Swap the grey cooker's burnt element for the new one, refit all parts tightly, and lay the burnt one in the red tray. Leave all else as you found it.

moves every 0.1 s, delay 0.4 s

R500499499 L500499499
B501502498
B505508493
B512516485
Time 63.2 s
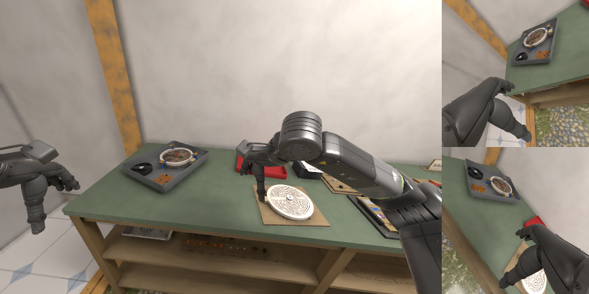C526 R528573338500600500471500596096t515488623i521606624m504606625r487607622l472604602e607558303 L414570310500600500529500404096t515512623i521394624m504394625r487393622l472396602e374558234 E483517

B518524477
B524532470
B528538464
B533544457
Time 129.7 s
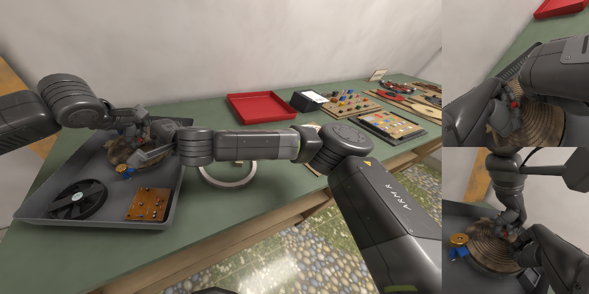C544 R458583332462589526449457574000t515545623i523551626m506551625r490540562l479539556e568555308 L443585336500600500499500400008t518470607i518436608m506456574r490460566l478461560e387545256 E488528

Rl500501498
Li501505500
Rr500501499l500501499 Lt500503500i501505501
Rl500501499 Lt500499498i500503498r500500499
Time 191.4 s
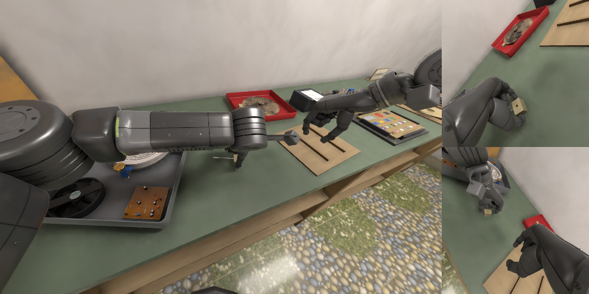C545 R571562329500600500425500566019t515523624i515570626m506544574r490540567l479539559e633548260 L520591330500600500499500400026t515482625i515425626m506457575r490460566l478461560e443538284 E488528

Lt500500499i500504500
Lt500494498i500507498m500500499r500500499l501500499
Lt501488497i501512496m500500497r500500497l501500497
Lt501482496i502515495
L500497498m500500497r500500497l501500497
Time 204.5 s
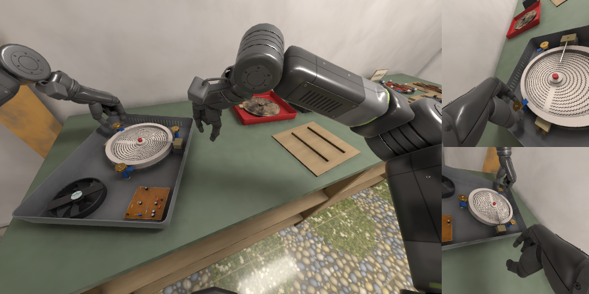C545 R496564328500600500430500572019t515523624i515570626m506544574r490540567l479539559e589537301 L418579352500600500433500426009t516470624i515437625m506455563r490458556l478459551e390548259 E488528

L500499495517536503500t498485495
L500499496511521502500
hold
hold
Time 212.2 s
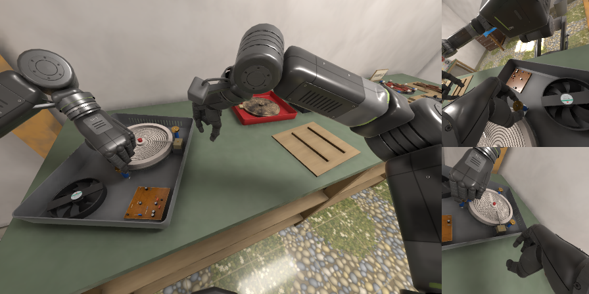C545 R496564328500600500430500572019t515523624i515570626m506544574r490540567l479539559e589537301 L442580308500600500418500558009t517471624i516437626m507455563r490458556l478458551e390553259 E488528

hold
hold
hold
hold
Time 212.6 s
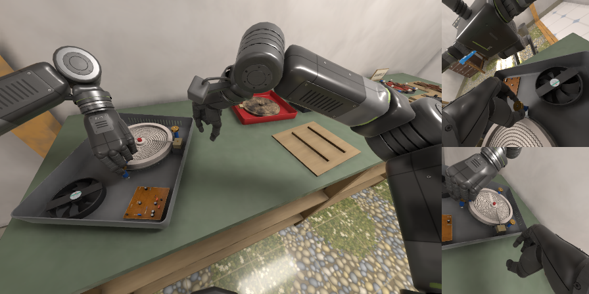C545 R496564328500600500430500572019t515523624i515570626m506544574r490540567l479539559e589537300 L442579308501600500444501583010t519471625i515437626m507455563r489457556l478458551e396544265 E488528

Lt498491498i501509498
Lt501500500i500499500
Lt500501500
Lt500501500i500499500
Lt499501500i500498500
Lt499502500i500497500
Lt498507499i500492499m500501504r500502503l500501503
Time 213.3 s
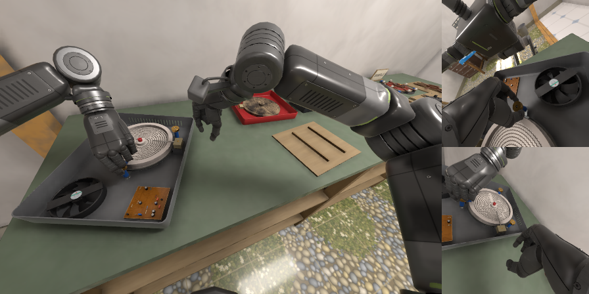C545 R496564328500600500430500572019t515523624i515570626m506544574r490540567l479539559e589537301 L442579308500600500444500583012t518472625i516436626m507455563r490457556l478458551e396544265 E488528

Lt497507499m500502507r500501503
Lt497503500i499496500m500502507r500502506l501502506
Lm500500506l501501504
R493500505500507500500 L499491500500499500500m500499504r500500504l500500503e501492499
R480503515500519500500 L496477501500496500500t500499500r500500502l500500502e502480498
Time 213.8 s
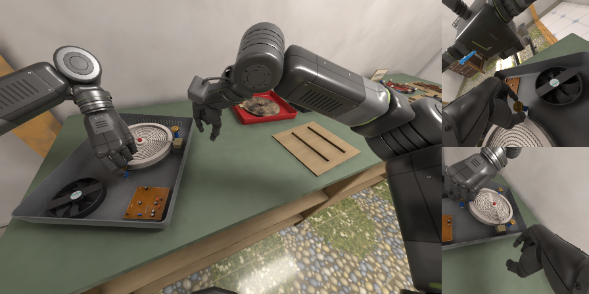C545 R496564328500600500430500572019t515523624i515570626m506544574r490540567l479539559e589537301 L442579308500600500444500583019t517477624i516430625m507456565r490458558l478459552e396544265 E488528

R467506525500531500500 L486469505500487500500m499500502r500500502e497478493
R459508531501538500500 L471475510500473500500r500500502e488487486
R455510534501541499500 L459486515500463500500r500500502l501500501e482497483
R453508536501543499500 L455490518500458500500r500501501e480500478
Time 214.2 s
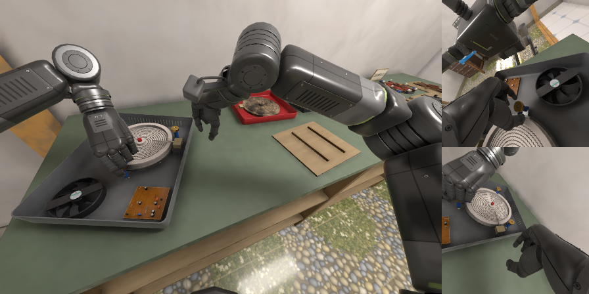C545 R494564330500600500435500576019t515523624i515570626m506544574r490540567l479539559e588536301 L442577308500600500443500582022t515479625i515428626m507457573r490459563l478460557e396544265 E488528

R461511530501537500500 L455493518500458501500r500501501e483500481
R473515520501527501500 L457493517501458501500l500501501e483500480
R487515512501516500500 L458493517501458501500e484499479
R496509505501507500500 L458493517501458500500e486501483
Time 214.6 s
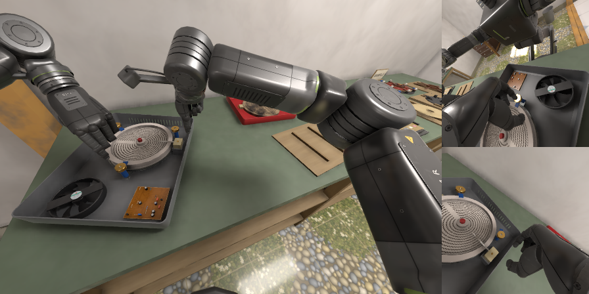C545 R478568343501600499482501598019t515523624i515570626m506544574r490540567l479539559e564532305 L430569313500600500416501554021t515479625i515428626m506457574r490459565l478460559e392537259 E488528

L457493518500458500500e489501484
R501498499 L457493518501459500500e491498487
L459494517500460501500
L463494515501464501500
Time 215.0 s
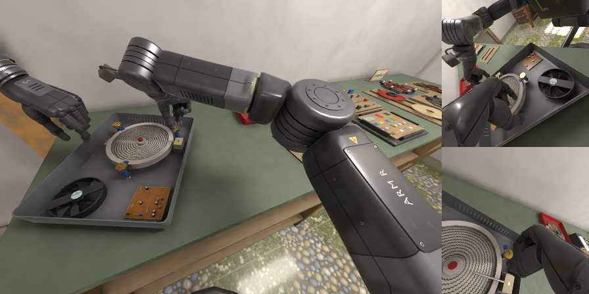C545 R468574350501600499515500599019t515523624i515570626m506544574r490540567l479539559e541533303 L412566320500600500400500498021t515479625i515428626m506457574r490460566l478461560e385537251 E488528

L474496511501474501500
L488498505501487501500
L498498501
hold
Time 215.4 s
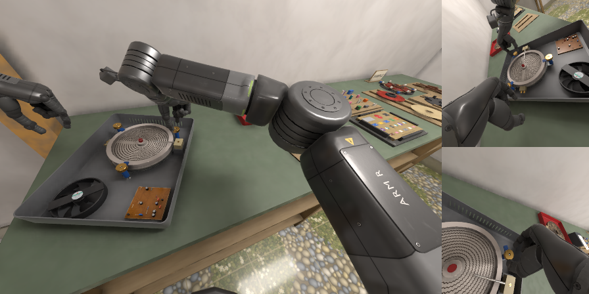C544 R467575351500600500515500599019t515523624i515570626m506544574r490540567l479539559e540534303 L394565328501600499417500444021t515479625i515428626m506457574r490460566l478461560e381537245 E488528

hold
hold
hold
hold
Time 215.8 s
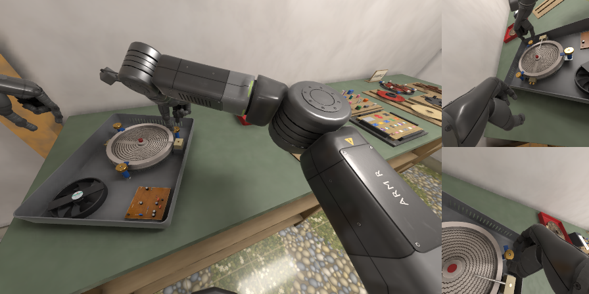C544 R467575351500600500515500599019t515523624i515570626m506544574r490540567l479539559e540534303 L389564330500600500428500430021t515479625i515428626m506457574r490460566l478461560e380537242 E488528

L503498498
hold
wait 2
R501509500500497500500
R501517500500495500500 L501499499
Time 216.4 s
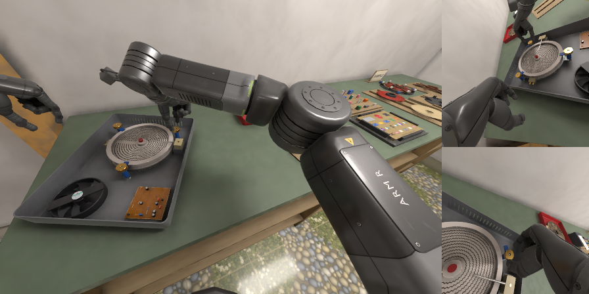C544 R467575351500600500515500599019t515523624i515570626m506544574r490540567l479539559e540534303 L389564330500600500428500431021t515479625i515428626m506457574r490460566l478461560e380537242 E488528

R502515500500496500500
R502505499500496500500
R501500498500485500500
R500500499500472501500
R501500500500464501500e529507506
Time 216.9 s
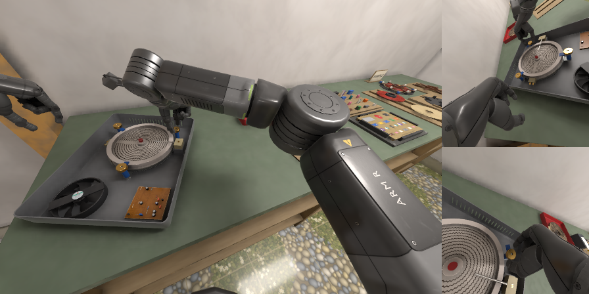C544 R467577351500600500513500599019t515523624i515570626m506544574r490540567l479539559e541536304 L389564330500600501428500430021t515479625i515428626m506457574r490460566l478461560e380537242 E488528

R501500499500462501500
R500499498500463500500
R500498498500463500500
R501497498500462500500
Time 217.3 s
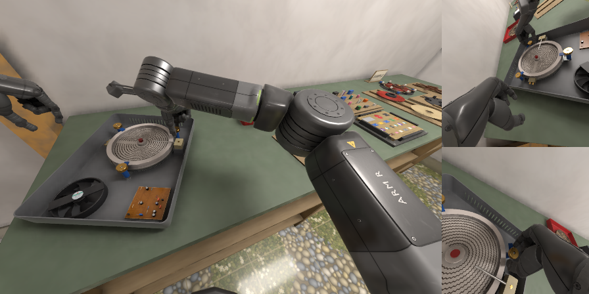C544 R467580351501600500492500600019t515524624i515570626m506544574r490540567l479539559e547538306 L389564330500600501428500430021t515479625i515428626m506457574r490460566l478461560e380537242 E488528

R502498498500462501500e509512502
R502498498500462501500
R501498498500463501500
R501498498500463500500
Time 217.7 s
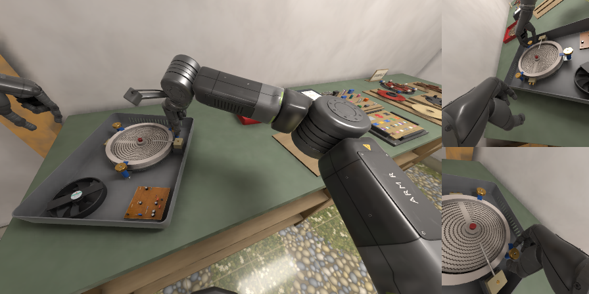C545 R467580350501600500443501582019t515524624i515570626m506544574r490540567l479539559e556541307 L389564330500600500428500431021t515479625i515428626m506457574r490460566l478461560e380537242 E488528

R502499498501465500500
R502499498501477500500
hold
R501499500500498500500
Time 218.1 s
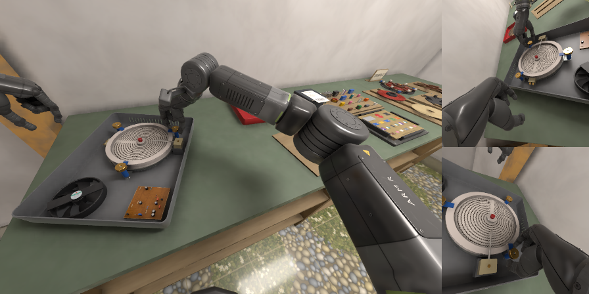C545 R467579350500600500410500543019t515524624i515570626m506544574r490540567l479539559e559546307 L389564330500600500428500431021t515479625i515428626m506457574r490460566l478461560e380537242 E488528

R502499502
R501499502
hold
hold
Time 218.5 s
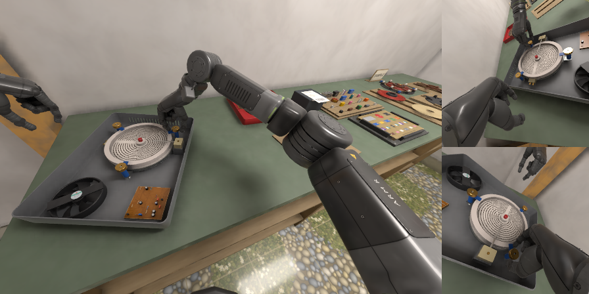C545 R467579350500600500401500511019t515524624i515570626m506544574r490540567l479539559e554549307 L389564330500600500428500431021t515479625i515428626m506457574r490460566l478461560e380537241 E488528

hold
Rt500505500i500494499
Ri500494500
hold
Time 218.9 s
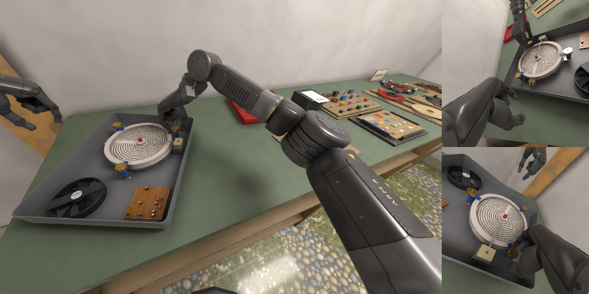C545 R467579350500600500401500510018t515524624i515570626m506544574r490540567l479539559e553549307 L389564330500600500428500431021t515479625i515428626m506457574r490460566l478461560e380537242 E488528

Rt500504500i500496500
Rt500499500i500494500
Ri500494500
Rt500506499i501494498m500500499r500500499
Rt501513497i502488496m500500497r500500497l500500498
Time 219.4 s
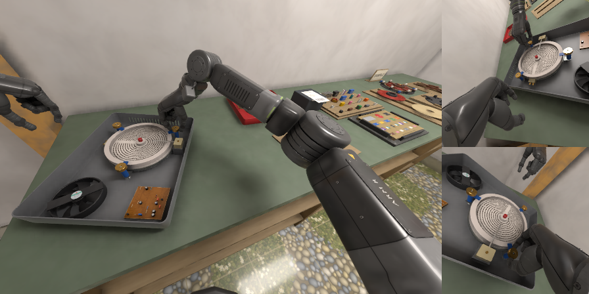C545 R467579350500600500401500510012t515527624i515565626m506544574r490540567l479539559e553549307 L389564330500600500428500431021t515479625i515428626m506457574r490460566l478461560e380537242 E488528

Rt502518495i503484493
Rt501517495m500500497r500500497l501500497
Rt501517495i503483494m500500497r500500497
Rm500500497r500500497l501501497
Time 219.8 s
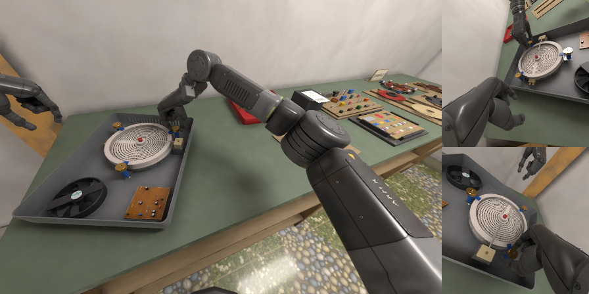C545 R467579350500600500401500510011t515527624i515562626m506544574r490540566l479539559e553549307 L389564330500600500428500431021t515479625i515428626m506457574r490460566l478461560e380537242 E488528

R502498499500508500500t501517495m500500497r500500497
R502498499500524500500e513493500
R502498499500536500500m500500497r500501497l500500498
R502498499501540500500
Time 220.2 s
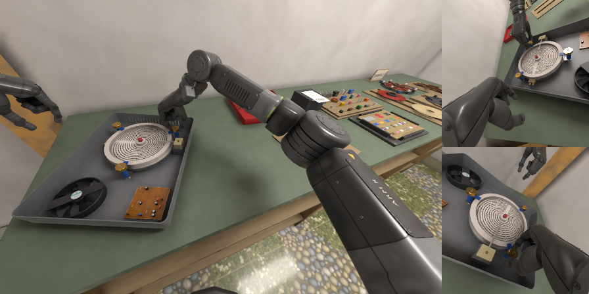C545 R467579350500600500401500510009t515529624i516562625m506544571r490540563l479539556e553549307 L389564330500600500428500431021t515479625i515428626m506457574r490460566l478461560e380537241 E488528

R501499499500541500500t503516495m500500497r500501497l500501498
R501499500500541500500
R501499499500540500500t504516495m500500497r500501498l500501499e486484498
R501499499500540500500
